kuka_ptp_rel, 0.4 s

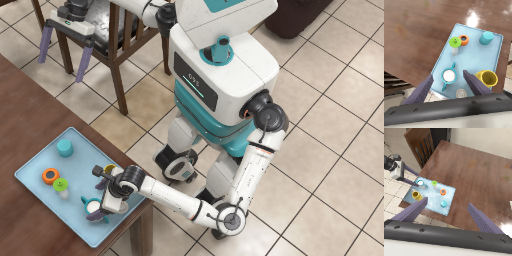R joints 78 72 -34 122 -85 98 27, 436 -293 377, 54 22 -81, 38 -93 0, 128. L joints 59 26 -59 96 -121 79 10, 552 34 118, 33 -37 -87, -75 -67 0, 95. Torso joints 343. Base. Camera 771 626 1571, -38 -37 -85, -78 63 7

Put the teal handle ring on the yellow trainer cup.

L: PTP_REL {A1 -0.27, A2 -0.46, A3 -0.34, A4 -0.79, A5 -0.48, A6 -0.48, A7 -0.09}
L: GRIP(92.1)
